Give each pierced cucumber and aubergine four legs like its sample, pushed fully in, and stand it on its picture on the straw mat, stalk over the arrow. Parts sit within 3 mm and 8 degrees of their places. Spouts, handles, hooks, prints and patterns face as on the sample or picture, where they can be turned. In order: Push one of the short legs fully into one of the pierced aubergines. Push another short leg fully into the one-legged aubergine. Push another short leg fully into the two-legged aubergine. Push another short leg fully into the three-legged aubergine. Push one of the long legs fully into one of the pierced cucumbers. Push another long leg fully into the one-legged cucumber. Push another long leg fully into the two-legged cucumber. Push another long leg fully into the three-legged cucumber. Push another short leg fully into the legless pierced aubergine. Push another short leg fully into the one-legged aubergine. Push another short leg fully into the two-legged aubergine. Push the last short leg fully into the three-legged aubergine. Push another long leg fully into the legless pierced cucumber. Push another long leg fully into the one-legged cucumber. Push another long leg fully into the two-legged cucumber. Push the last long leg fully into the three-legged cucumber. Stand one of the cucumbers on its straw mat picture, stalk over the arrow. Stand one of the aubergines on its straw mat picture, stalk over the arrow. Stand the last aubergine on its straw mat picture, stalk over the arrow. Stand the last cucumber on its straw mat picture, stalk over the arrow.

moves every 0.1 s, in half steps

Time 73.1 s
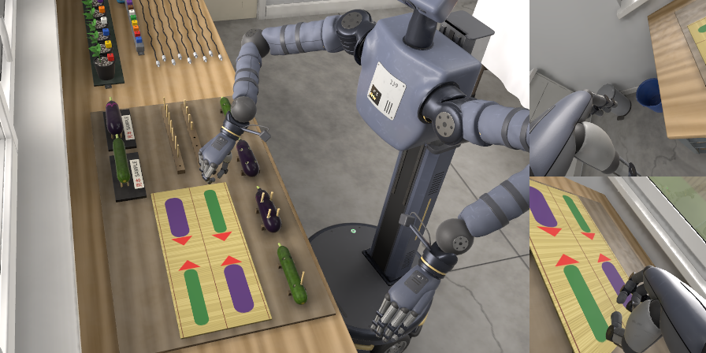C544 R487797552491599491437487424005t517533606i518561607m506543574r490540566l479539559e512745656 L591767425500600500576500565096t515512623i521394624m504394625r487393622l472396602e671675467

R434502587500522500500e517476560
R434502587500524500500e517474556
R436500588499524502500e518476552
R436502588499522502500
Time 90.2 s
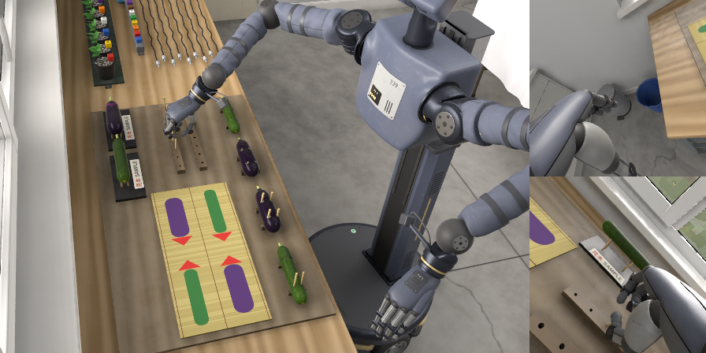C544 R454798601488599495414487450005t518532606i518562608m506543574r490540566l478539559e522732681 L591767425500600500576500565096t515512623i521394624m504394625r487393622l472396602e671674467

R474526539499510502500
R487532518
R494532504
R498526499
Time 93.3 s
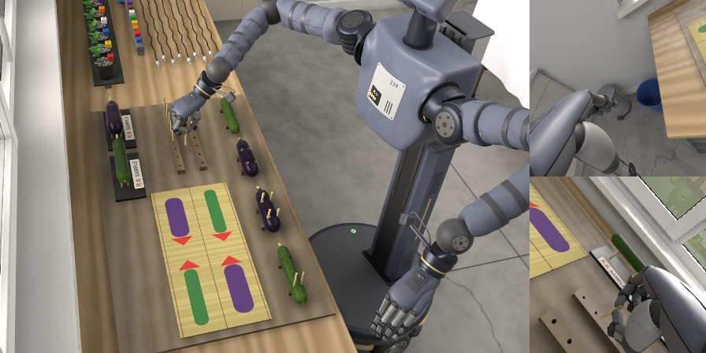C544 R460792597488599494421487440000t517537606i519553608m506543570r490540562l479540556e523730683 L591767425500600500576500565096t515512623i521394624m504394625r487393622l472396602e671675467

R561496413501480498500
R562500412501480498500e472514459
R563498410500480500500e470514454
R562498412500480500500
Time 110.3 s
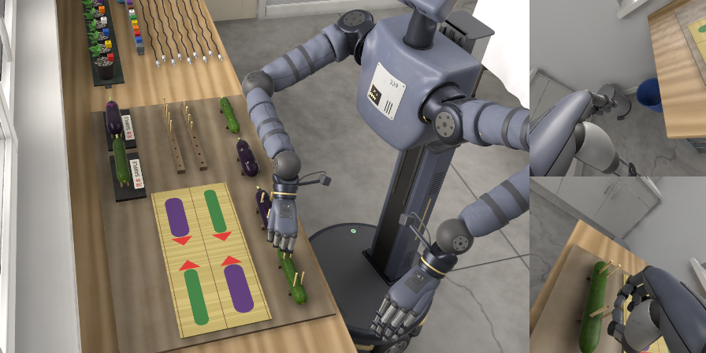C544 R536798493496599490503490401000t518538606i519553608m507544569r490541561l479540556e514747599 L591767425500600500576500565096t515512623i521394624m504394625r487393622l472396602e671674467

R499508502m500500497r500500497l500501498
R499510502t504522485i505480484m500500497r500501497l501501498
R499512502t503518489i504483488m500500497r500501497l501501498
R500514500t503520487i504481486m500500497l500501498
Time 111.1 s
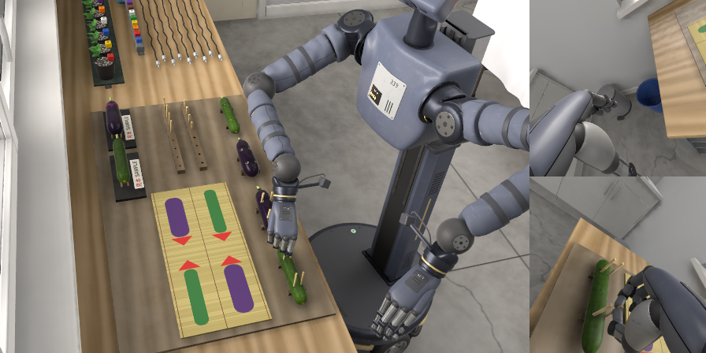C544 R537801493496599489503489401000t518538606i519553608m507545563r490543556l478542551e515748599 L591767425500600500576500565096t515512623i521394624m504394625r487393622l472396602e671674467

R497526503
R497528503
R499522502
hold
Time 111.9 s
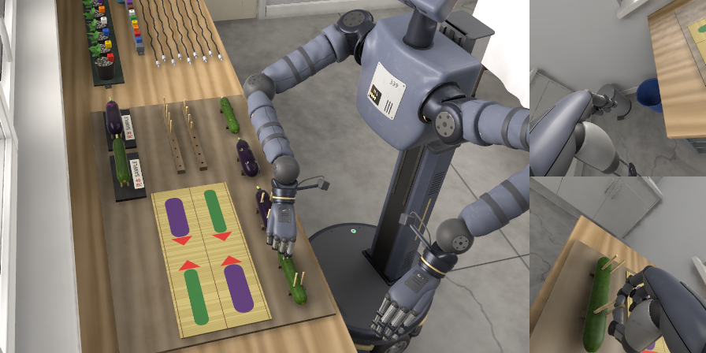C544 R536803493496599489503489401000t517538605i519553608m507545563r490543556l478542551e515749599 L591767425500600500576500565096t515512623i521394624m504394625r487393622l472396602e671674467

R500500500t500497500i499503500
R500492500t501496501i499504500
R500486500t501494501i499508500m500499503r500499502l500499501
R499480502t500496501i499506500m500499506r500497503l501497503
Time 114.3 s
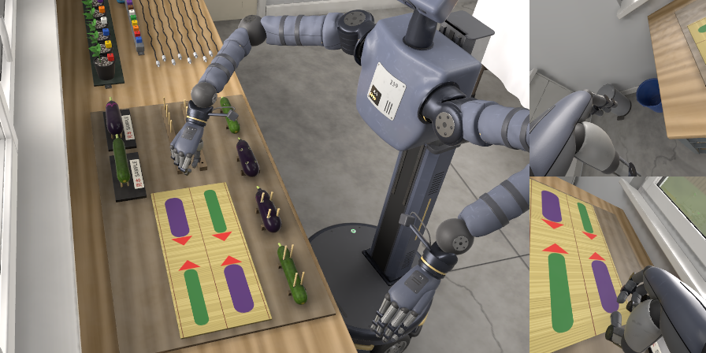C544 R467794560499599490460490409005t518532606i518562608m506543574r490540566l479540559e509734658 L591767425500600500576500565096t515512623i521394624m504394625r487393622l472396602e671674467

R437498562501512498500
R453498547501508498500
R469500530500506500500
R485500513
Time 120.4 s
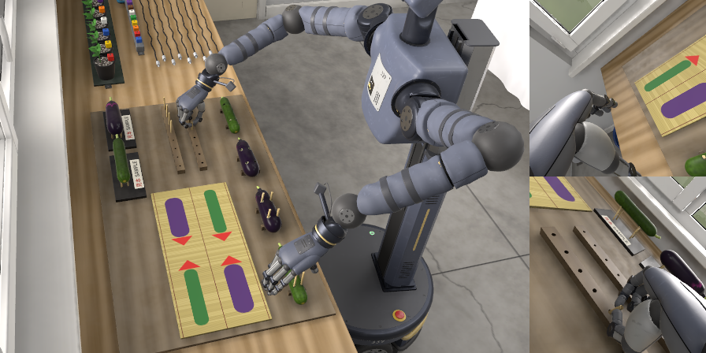C544 R461811630495599489426489434000t518536606i519554608m506544570r491541562l479540556e544742694 L536767448500600500594500534096t515512623i521394624m504394625r487393622l472396602e625674459

R500484500
R502470501500498500500
R510460498500496500500
R522450490500490500500e503472517
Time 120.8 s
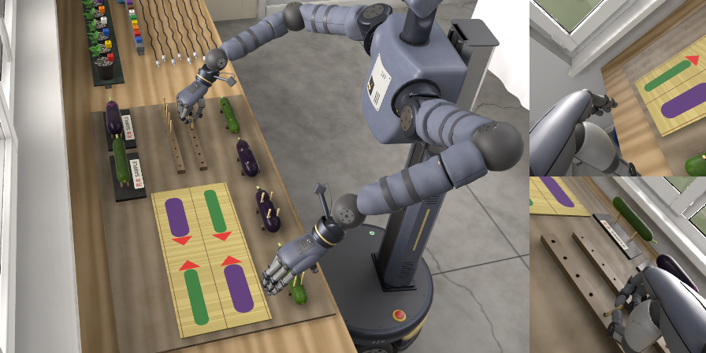C544 R462807630495599489427489433000t518536606i519554608m506544570r491541562l479540556e544740696 L536767448500600500594500534096t515512623i521394624m504394625r487393622l472396602e625674459

R536446479503484499500
R551456460503478499500
R563472443503474499500
R569484430504472500500
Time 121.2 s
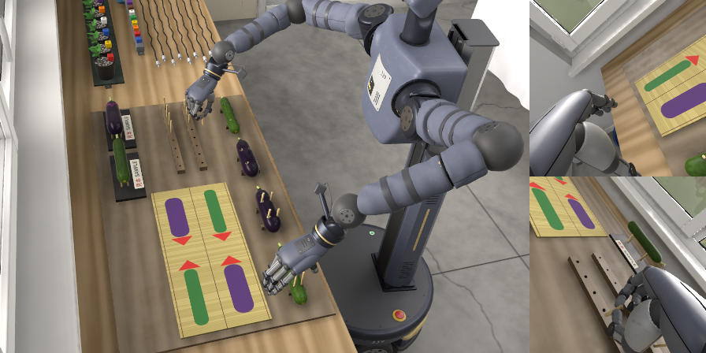C544 R473796622497599490438490422000t518536606i519554608m506544570r491541562l479540556e545735699 L536767448500600500594500534096t515512623i521394624m504394625r487393622l472396602e625674459

R571490425504470500500
R573492421503470499500
R572492423503470499500e482500481
R574492424503470499500e478498477
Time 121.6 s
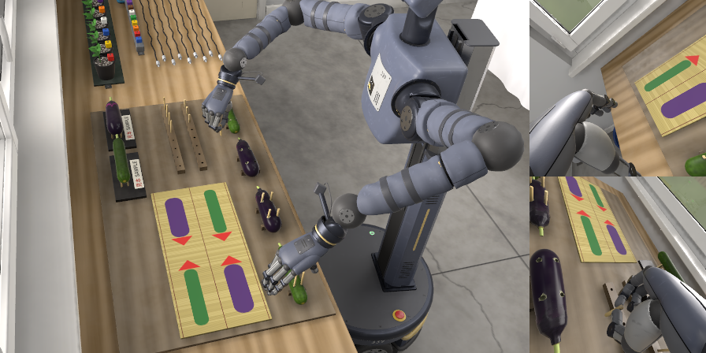C544 R489794605498600493457493410000t518536606i519554608m506544570r491541562l479540556e543736696 L536767448500600500594500534096t515512623i521394624m504394625r487393622l472396602e625674459

R572490423502470501500
R572494427502472501500
R571498435503472499500
R564504450503476499500
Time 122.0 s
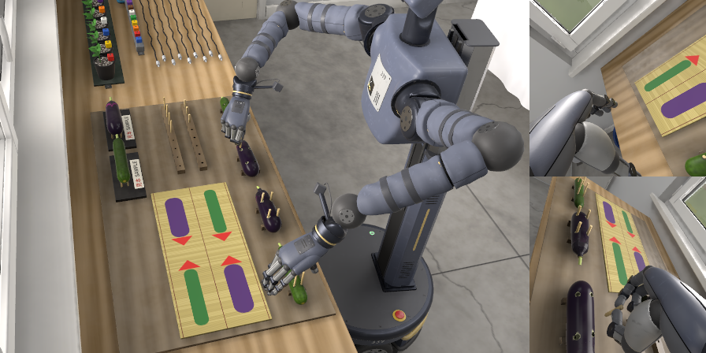C544 R504793590499600495478495403000t518536606i519554608m506544570r491541562l479540556e538737689 L536767448500600500594500534096t515512623i521394624m504394625r487393622l472396602e626674459

R557506462503480499500
R544506476503484499500
R527506488500490500500
R513504495500496500500
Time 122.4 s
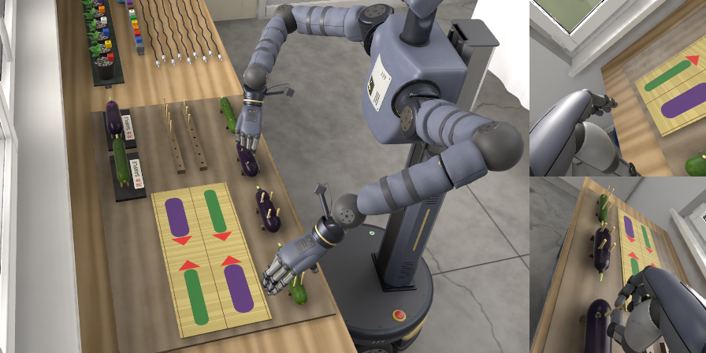C544 R514794584500600497489497401000t518536606i519554608m506544570r491541562l479540556e536739686 L536767448500600500594500534096t515512623i521394624m504394625r487393622l472396602e626674459

hold
hold
hold
R500506500495500502500
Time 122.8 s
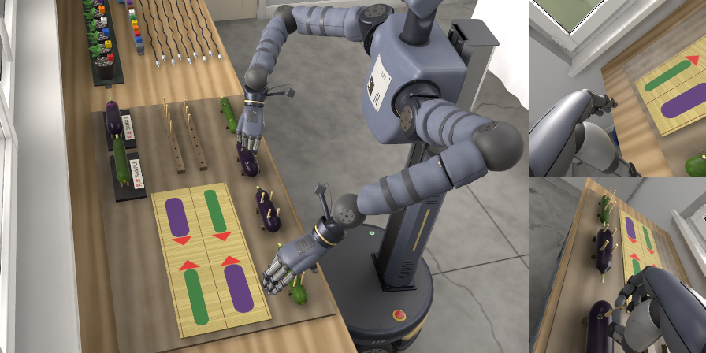C544 R514794584500600496490496401000t518536606i519554608m506544570r491541562l479540556e536739686 L536767448500600500594500534096t515512623i521394624m504394625r487393622l472396602e626674459

R502512501490500502500
R501516503490500502500
R499516502493500501500
R500516500
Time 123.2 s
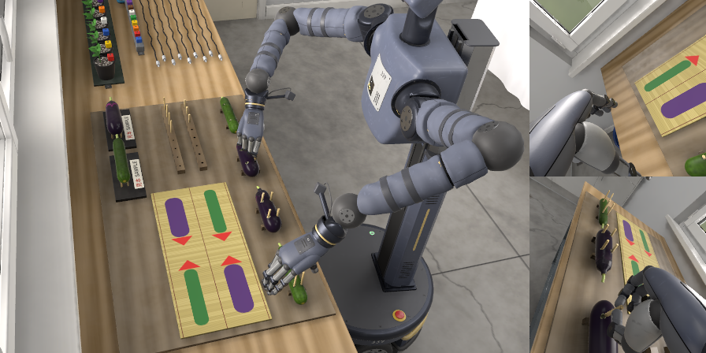C544 R515798584498599490490490401000t518536606i519554608m506544570r491541562l479540556e538741688 L536767448500600500594500534096t515512623i521394624m504394625r487393622l472396602e626674459

R501514498
R500512500
R499508502
hold
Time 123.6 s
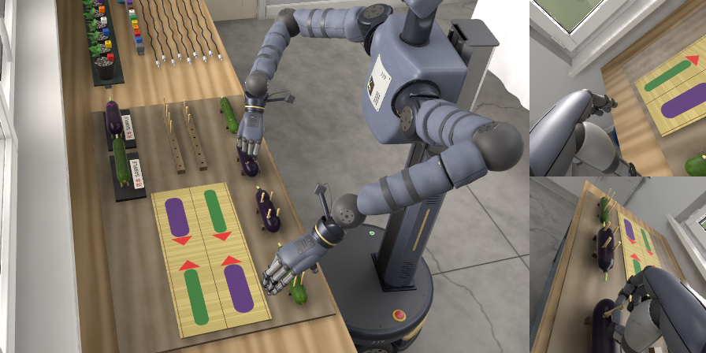C544 R515800584498599490490490401000t518536606i519554608m506544570r491541562l479540556e539743688 L536767448500600500594500534096t515512623i521394624m504394625r487393622l472396602e626674459

hold
hold
R500502500t501507497i502493495
Rt502515492i503486490m500500498r499500499l500501499
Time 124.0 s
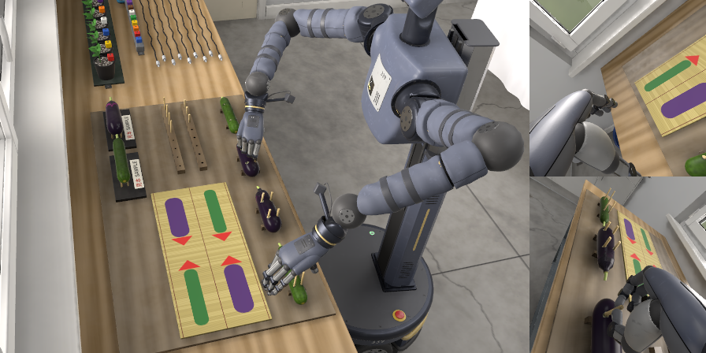C544 R515800584498599490490490401000t518537606i520553608m506544570r491541562l479540556e539743688 L536767448500600500594500534096t515512623i521394624m504394625r487393622l472396602e626674459

R500504500t503522486i505480484m500500497r499500497l500501498
R500508500i504480484m500500497
R500512500t503522486m500500497r500501497l500501498
R500514500t504522485m500500497r500501497l500501498
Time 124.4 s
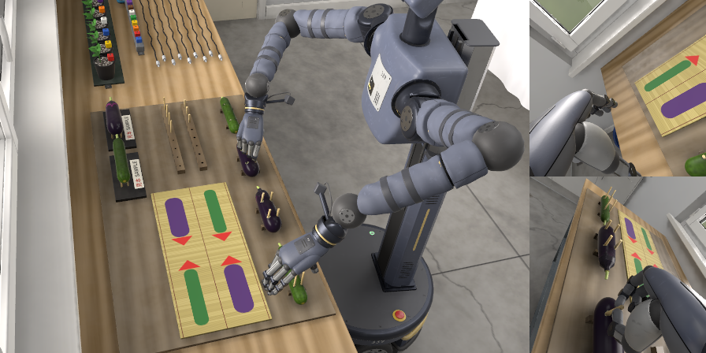C544 R514802584498599490490490401000t517537606i519554608m506544566r490541559l478541553e539743687 L536767448500600500594500534096t515512623i521394624m504394625r487393622l472396602e626674459

R500512500m500500497l500501498
R500514500m500501498r500501498l500501498e500500500
R500516500
R499518502500500500500
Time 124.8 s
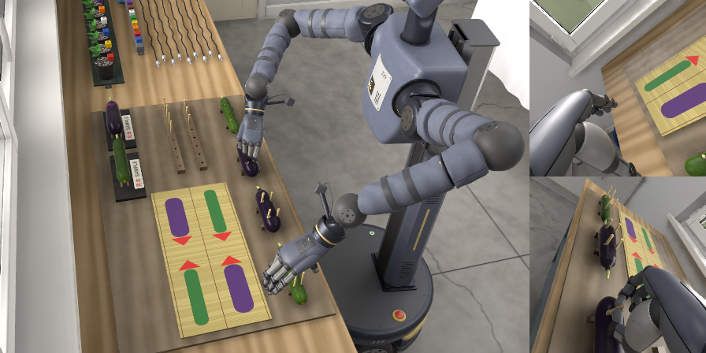C544 R515803584498599490490489401000t518537606i519554608m506544564r490542557l478542551e539743687 L536766448500600500594500534096t515512623i521394624m504394625r487393622l472396602e625674459

R499522502
R497524501
R497520501
R499522502
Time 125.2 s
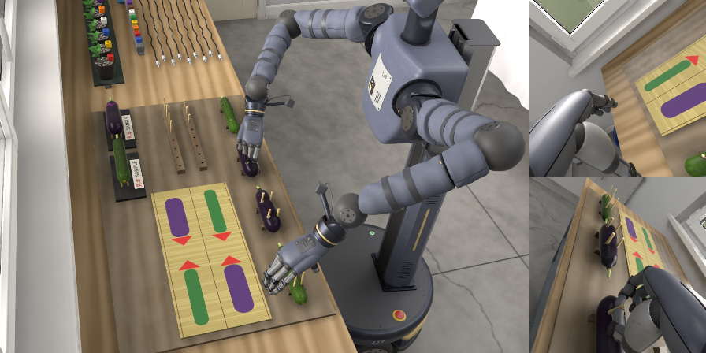C544 R515804584498599489490489401000t518537605i519554607m506545564r490543556l478542551e539744687 L536766448500600500594500534096t515512623i521394624m504394625r487393622l472396602e625674459

hold
hold
Rt502517490i503484489m500500499
R499516502t500506497i501494497m500500499
R499510502500500500500t500499500i500501500m500500501
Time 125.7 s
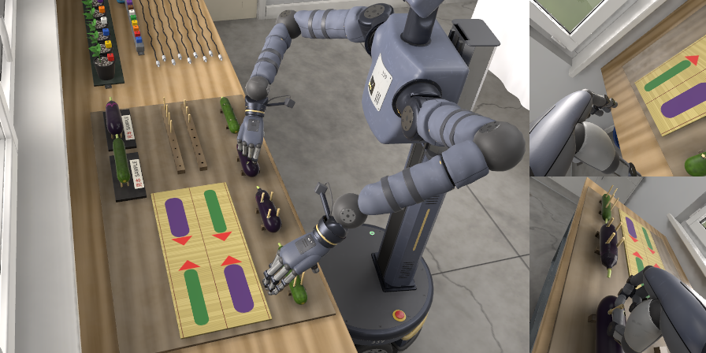C544 R515804584498599489490489401000t518537605i519554607m506545563r490543556l478542551e539744687 L536767448500600500594500534096t515512623i521394624m504394625r487393622l472396602e625674459

R500502500t500498500i500502500m500500501
R500494500t500496502i499504500
R500488500t500496501i499504500
R500480500
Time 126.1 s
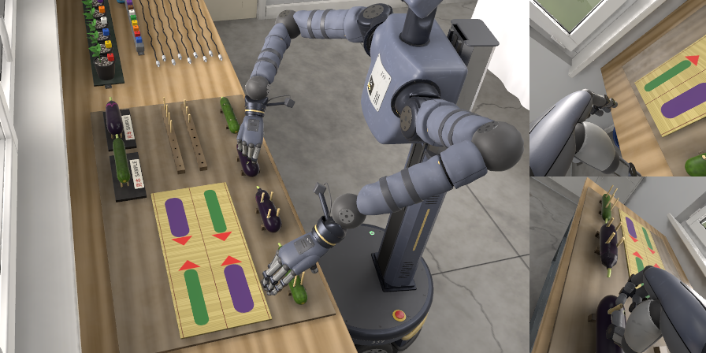C544 R515803584497599489490489401003t518533606i519557607m506545564r490543556l478542551e539744688 L536767448500600500594500534096t515512623i521394624m504394625r487393622l472396602e626674459

R496474505498502499500t501500500i499504501m500499505r500499504l500499501
R480476520498508499500t500501501m500499507l500498503
R464480536500514500500m500499507l501498506
R447490555501520498500i500501500m500500502r500497504l501499503
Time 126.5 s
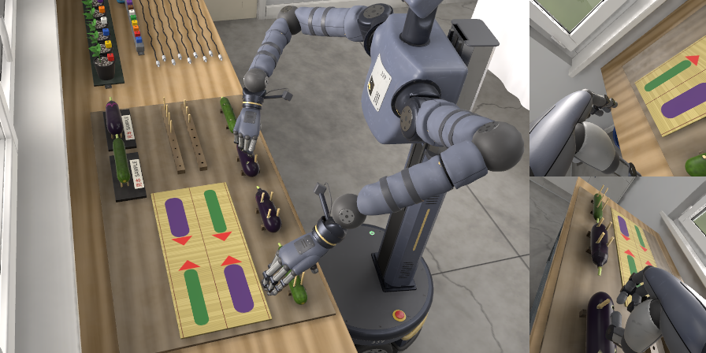C544 R510798588497599489485489402004t518533606i518561608m506543570r490542560l478540554e540741691 L536767448500600500594500534096t515512623i521394624m504394625r487393622l472396602e626674459

R433500571499524497500m500500502r500498504
R426506576499528497500t500499500m500500502l500500502e523484532
R426508576499528497500r500500502l500500502e519486526
R424506575499528497500m500500502e515490520
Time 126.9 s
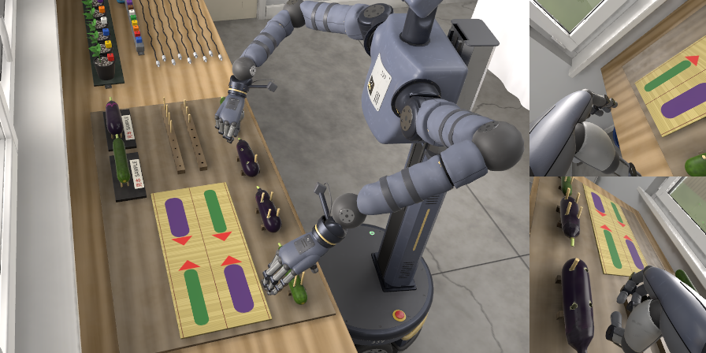C544 R495799603497599489466488407005t518532607i518562608m507543572r490539564l478540557e545738697 L536767448500600500594500534096t515512623i521394624m504394625r487393622l472396602e626674459

R424508575499528497500r500501501l500500501
R423506577500530500500r500501501
R425506578500528500500r500501501
R425506578501528498500l501500501
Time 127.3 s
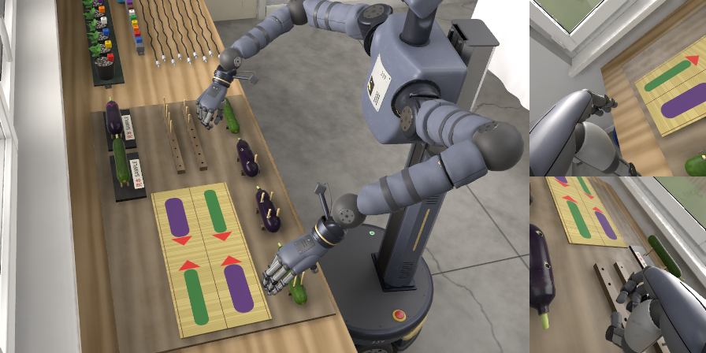C544 R478800620496599489446488416005t518532607i518562608m507543574r490540565l478540558e547737700 L536767448500600500594500534096t515512623i521394624m504394625r487393622l472396602e626674459

R424508575499528497500
R428510571498528499500l501499501
R435512565500526500500e491500491
R452520548501518498500e489504486
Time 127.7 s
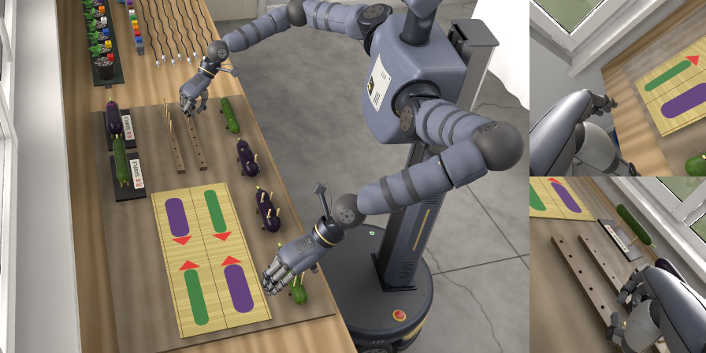C544 R463803636496599489430489429005t518532607i518562608m507543574r490540566l479539559e546738699 L536767448500600500594500534096t515512623i521394624m504394625r487393622l472396602e626674459

R468526532500512500500e491510487
R486534516
R497532503
R501524498
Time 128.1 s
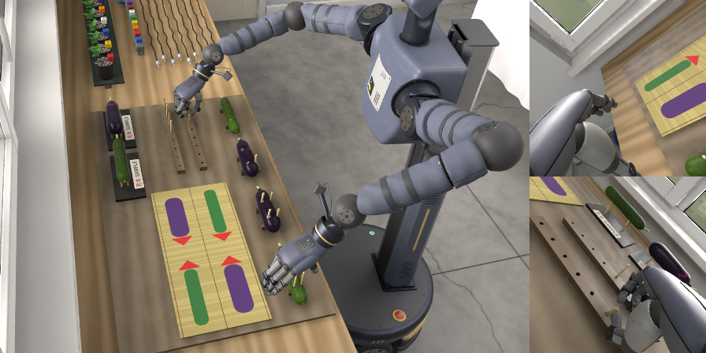C544 R458809640495599489426489433005t518532607i518562608m507543574r490540566l479539559e545741696 L536767448500600500594500534096t515512623i521394624m504394625r487393622l472396602e626674459

R501516498
R500508500
hold
hold
Rt500504500i500496500
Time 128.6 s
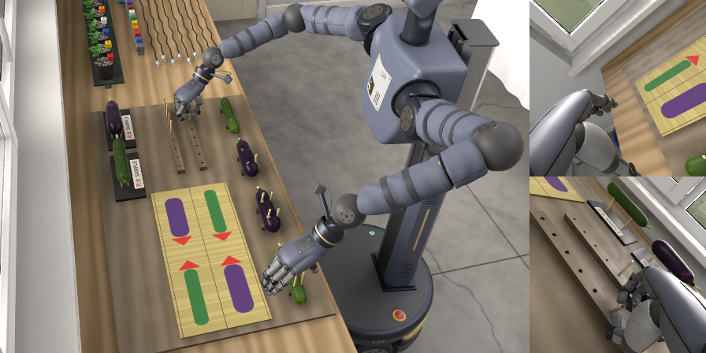C544 R458811640495599489426489433005t518532607i518562608m507543574r490540566l479539559e545742695 L536767448500600500594500534096t515512623i521394624m504394625r487393622l472396602e625674459

R499498502t500505500i501495500
Ri501495500
Ri501495500
Rt500501500i500495500
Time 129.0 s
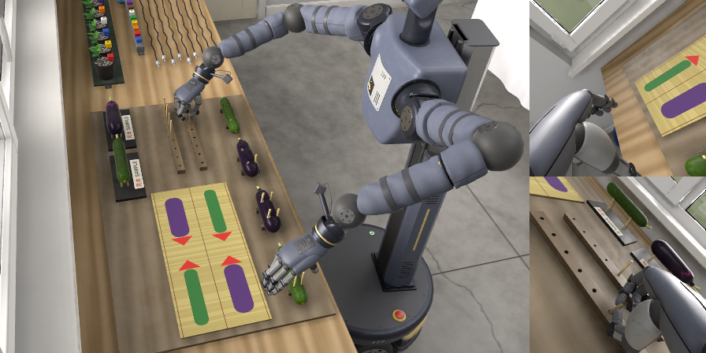C544 R458811640495599489426489433000t518537607i519556608m507543574r490540566l479539559e545742696 L536767448500600500594500534096t515512623i521394624m504394625r487393622l472396602e625674459

Rt500497500i500499500
Rt500499499i500499499m500500499r500500499l500500499
Ri500500499m500500498r500500498l500500498
Rt500502499i500498499m500500497r500500497
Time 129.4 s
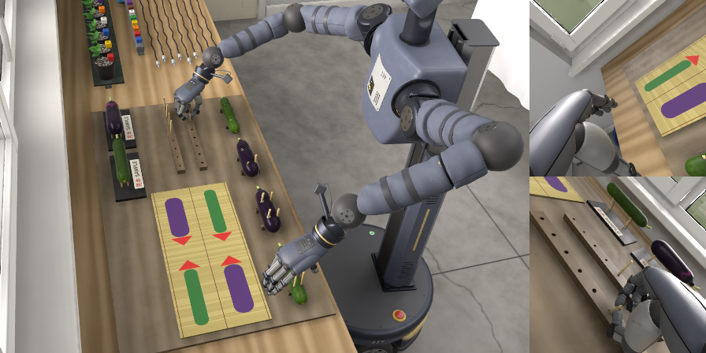C544 R458811640495599489427489433000t517535606i519555608m507543573r490540565l479539558e545742696 L536767448500600500594500534096t515512623i521394624m504394625r487393622l472396602e625674459

Rl500501498
Rr500501498
Rm500500499
hold
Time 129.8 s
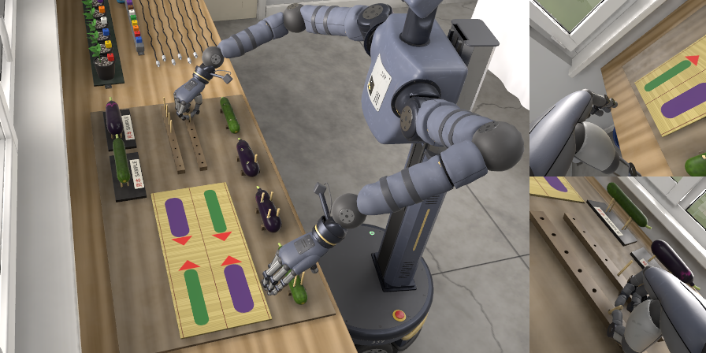C544 R458811640495599489426489433000t517535606i519554608m507543570r490541562l479540557e545742696 L536767448500600500594500534096t515512623i521394624m504394625r487393622l472396602e626674459

R500494500
R500486500
R502474501
R506464501500498500500
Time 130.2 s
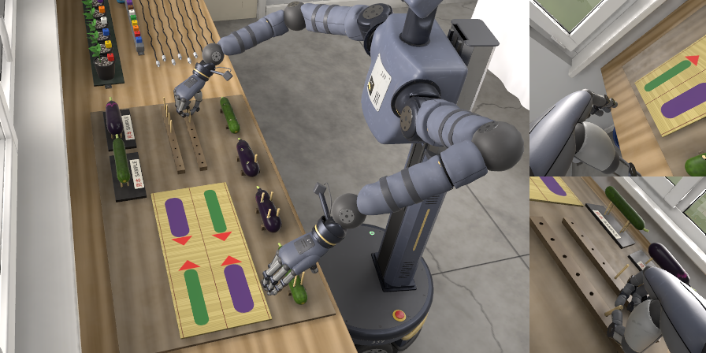C544 R459807640495599489427489433000t517535606i519554608m507543570r490541562l479540557e545741696 L536767448500600500594500534096t515512623i521394624m504394625r487393622l472396602e626674459

R516454494500492500500
R525450483500488500500
R539456467502482501500
R554468450502476501500
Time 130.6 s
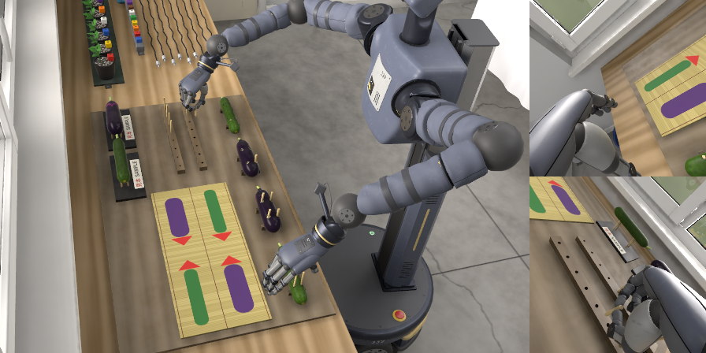C544 R465797635495599489435489425000t517535606i519554608m507543570r490541562l479540557e547737700 L536767448500600500594500534096t515512623i521394624m504394625r487393622l472396602e626674459

R559480437502474501500e500488504
R563490428503474499500e495490498
R563496423503474499500e494496495
R564496421502474501500
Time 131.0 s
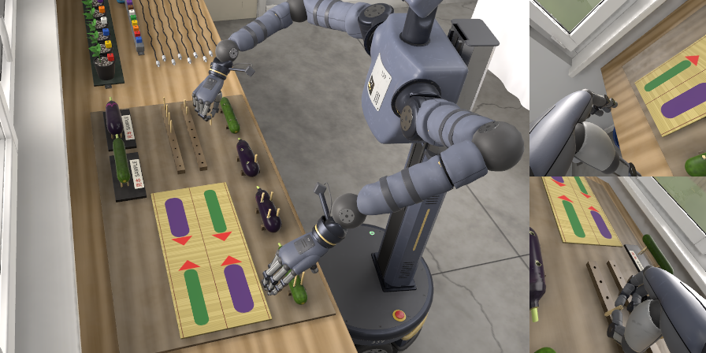C544 R477795621497599491448490415000t517535606i519554608m507543570r490541562l479540557e547735700 L536767448500600500594500534096t515512623i521394624m504394625r487393622l472396602e625674459

R564494421502474501500
R563494423502474501500
R563496423502474501500
R564496426502474501500
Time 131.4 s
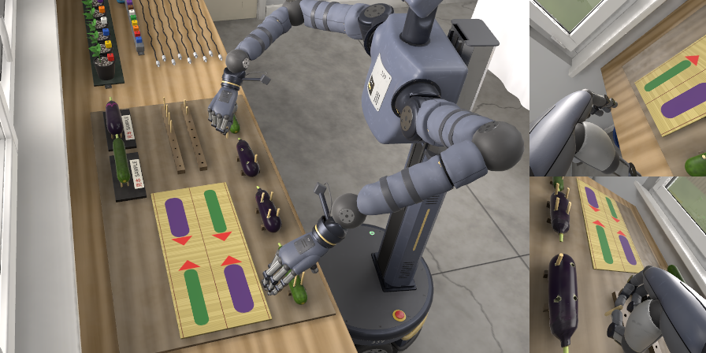C544 R491794604497600492466491406000t517535606i519554608m507543570r490541562l479540557e543736696 L536767448500600500594500534096t515512623i521394624m504394625r487393622l472396602e625674459

R564498430502476501500e477500474
R562502440503478499500e478502475
R558504454502478501500
R552508468500480500500
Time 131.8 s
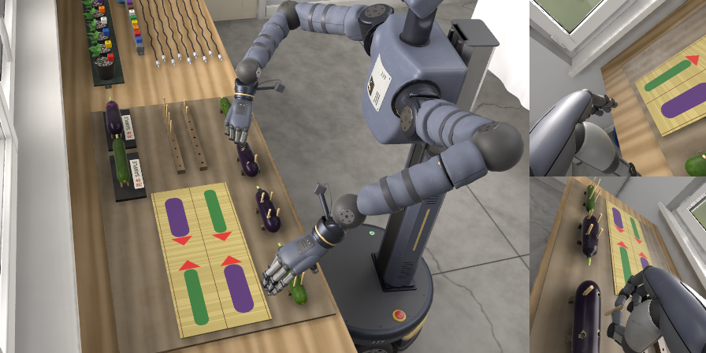C544 R506795591498600493485493401000t517535606i519554608m507543570r490541562l479540557e539737691 L536767448500600500594500534096t515512623i521394624m504394625r487393622l472396602e625674459

R538508480500486500500
R523506488500492500500
R511502496
hold
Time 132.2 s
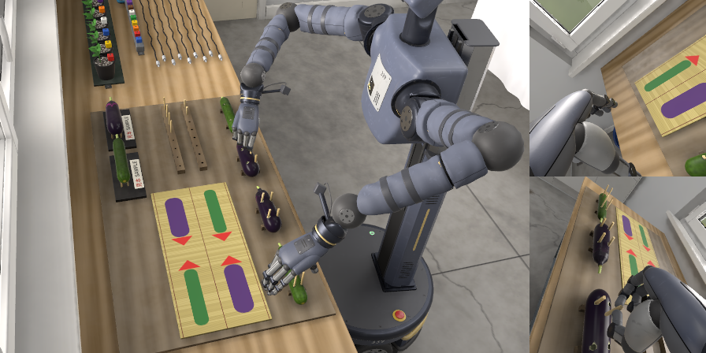C544 R511796588498600493490493401000t517535606i519554608m507543570r490541562l479540557e539739690 L536767448500600500594500534096t515512623i521394624m504394625r487393622l472396602e625674459

R500500500
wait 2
R498500495
R497500488
R494500480499500502500
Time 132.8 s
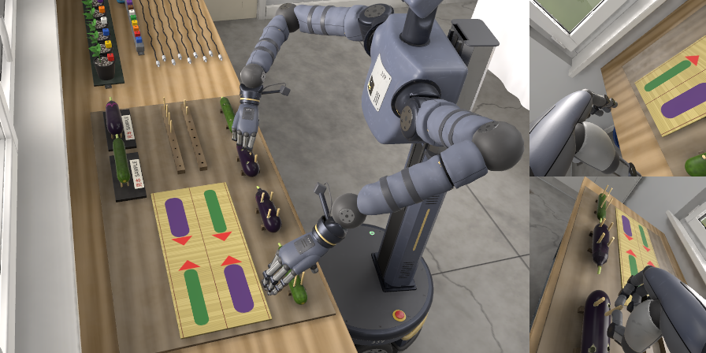C544 R511796587499600493490493401000t517535606i519554608m507543570r490541562l479540557e538739689 L536767448500600500594500534096t515512623i521394624m504394625r487393622l472396602e625674459

R490500474498500504500
R491502476498500504500
R495504482
R498508490499500502500
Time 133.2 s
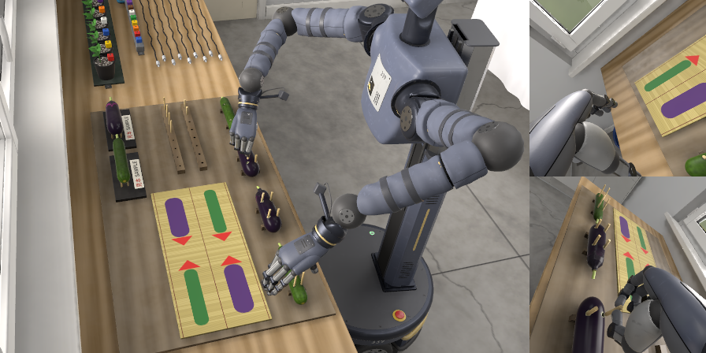C544 R509796582496600492490492401000t517535606i519554608m507543570r490541562l479540557e536740685 L536767448500600500594500534096t515512623i521394624m504394625r487393622l472396602e626674459

R499510497
R500512500
R500512500
R500510500
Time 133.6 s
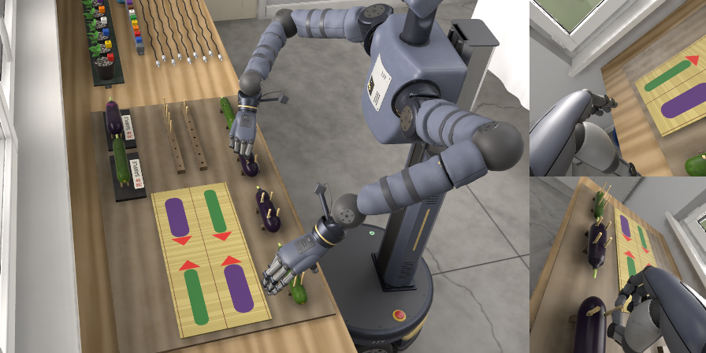C544 R509799582496600492490492401000t517535606i519554608m507543570r490541562l479540557e536742684 L536767448500600500594500534096t515512623i521394624m504394625r487393622l472396602e625674459

R500508500
hold
hold
hold
Rt501507497i501494497
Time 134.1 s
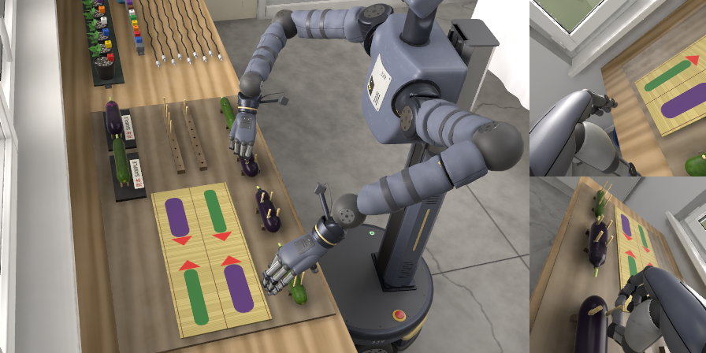C544 R509800582496600492490492401000t517535606i519554608m507543570r490541562l479540557e536742684 L536767448500600500594500534096t515512623i521394624m504394625r487393622l472396602e625674459

R499502502t502515492i503487492m500501498r500500498l500500499
R499504502t503522486i505481486m500500497r500500497l500500498
R502508501t503522485i505480485m500500497
R502512501t503522485m500500497r500500497l501501498
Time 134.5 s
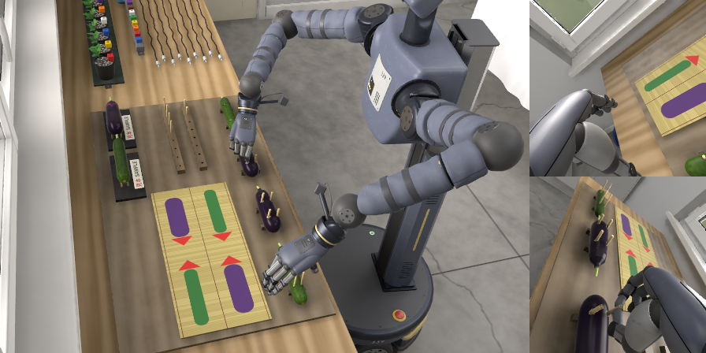C544 R509801582496600492490492401000t517537606i519553608m507543567r490541560l478540555e536742684 L536767448500600500594500534096t515512623i521394624m504394625r487393622l472396602e625674459

R501514503m500500497l501501498
R499514502i505479484m500500497r500501497l500501498
R501516503m500501498l500500498
R501518503
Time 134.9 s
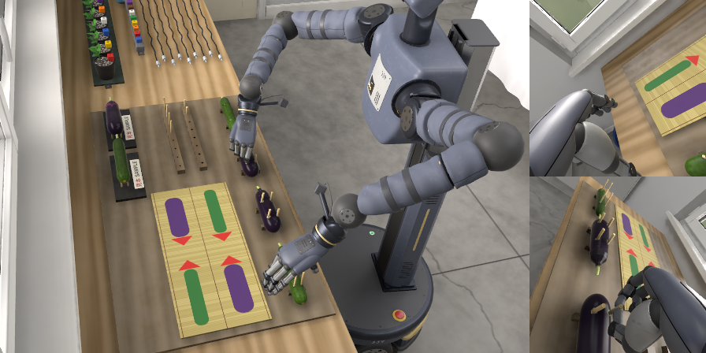C544 R509802582496600491490491401000t517537606i519553608m507544564r490542557l478541552e536743684 L536767448500600500594500534096t515512623i521394624m504394625r487393622l472396602e625674459

R501520503m500501499r499501499l500501499
R500524504
R500526504
R502528505
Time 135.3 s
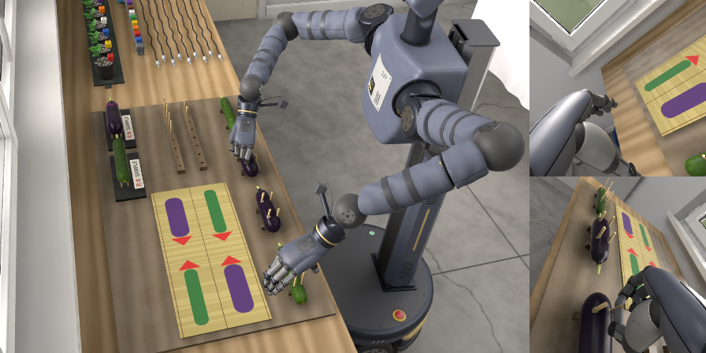C544 R508803582495600491490491401000t517537606i519554607m507545563r490543556l478542551e537744684 L536767448500600500594500534096t515512623i521394624m504394625r487393622l472396602e625674459

R503524503
hold
R503522503
hold
hold
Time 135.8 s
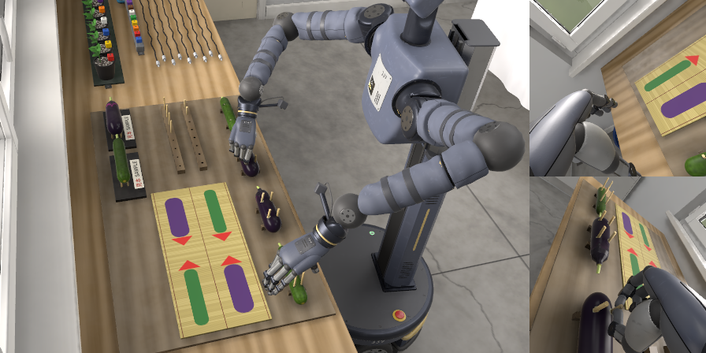C544 R508804582495599491490491401000t517537605i519554607m507545563r490543556l478542551e537744684 L536767448500600500594500534096t515512623i521394624m504394625r487393622l472396602e625674459

R502518505t503517490i504484489
R503516503t501506497i501494497
R501510503t500499500i500501500
R502504501500500500500t500498500i500502500
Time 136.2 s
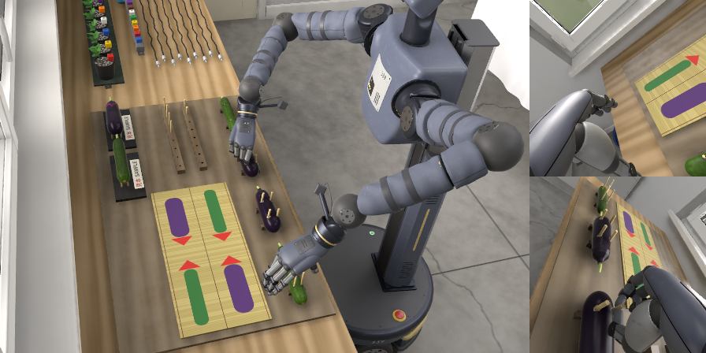C544 R508804582496600492490492401000t517537605i519554607m507545563r490543556l478542551e537744684 L536767448500600500594500534096t515512623i521394624m504394625r487393622l472396602e625674459

R500494500t500496501i500503500e499492502
R500490500t500495500i499504500e497488503
R498482499t500496500i499506500m500499505r500500503l500498503
R498476504t500499500m500498507r500499504l500499503
